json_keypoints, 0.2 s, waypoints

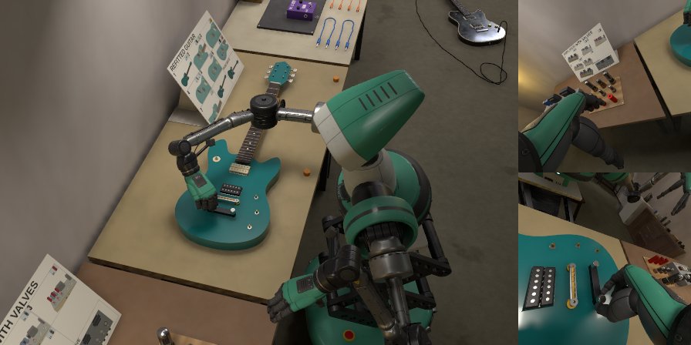R 564 -64 78, 0 -1 -100, -57 82 -1, 7, tips 15 31 125, 15 63 125, 7 44 74, -10 40 66, -21 39 60. L 338 416 258, 0 0 -100, -100 0 0, 96, tips 15 12 123, 21 -106 124, 4 -106 125, -13 -107 122, -28 -104 102. Base. Camera 439 1024 1400, -3 -68 -74, -100 7 -3
{"right": {"points": [563.5, -62.8, 197.8, 571.5, -74.9, 77.9, 555.9, -52.4, 77.7], "thumb": [15.4, 30.9, 125.0], "index": [15.4, 62.9, 125.3], "middle": [6.6, 43.8, 74.1], "ring": [-9.8, 40.1, 65.8], "little": [-21.0, 38.7, 59.8]}, "left": {"points": [337.7, 416.1, 377.7, 279.6, 416.0, 257.8, 395.6, 416.0, 257.7], "thumb": [15.0, 12.0, 123.1], "index": [21.1, -105.7, 124.2], "middle": [4.0, -106.2, 125.3], "ring": [-12.5, -106.9, 121.5], "little": [-28.2, -104.4, 102.2]}, "base": [0.0, 0.0, 0.000]}

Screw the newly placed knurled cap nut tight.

{"right": {"points": [562.7, -61.8, 197.4, 569.2, -71.5, 77.6, 556.8, -55.8, 77.3], "thumb": [14.4, 32.0, 124.0], "index": [15.4, 57.9, 125.3], "middle": [6.6, 43.4, 73.7], "ring": [-9.9, 40.3, 65.3], "little": [-20.7, 38.7, 59.9]}, "left": {"points": [337.2, 415.5, 378.2, 279.1, 415.5, 258.2, 395.1, 415.4, 258.1]}, "base": [0.2, 0.1, 0.000]}
